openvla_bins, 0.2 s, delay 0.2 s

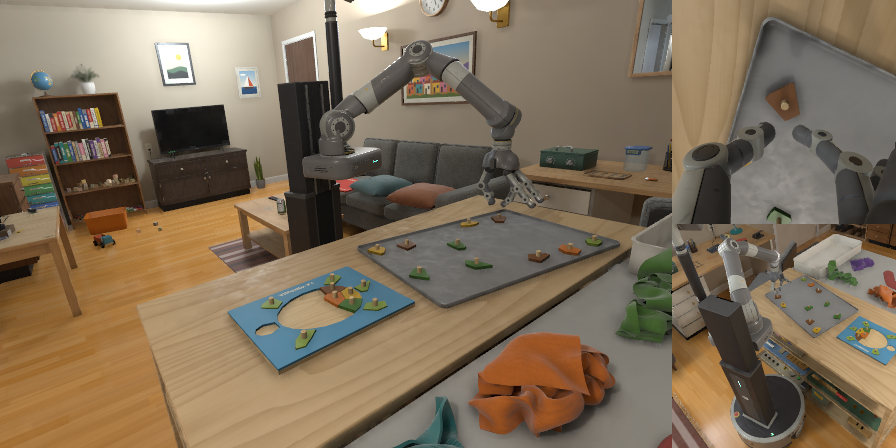R 560 -83 1328, 7 95 32, 70 18 -69, 19, tips 0 -22 176, 30 125 157, 0 20 178, -30 122 160. Base. Camera 476, -8 -94 -32

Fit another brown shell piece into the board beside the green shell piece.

128 128 128 128 128 128 32 128 128 128 128 128 128 128 128 128 128 128 128 128 128 128
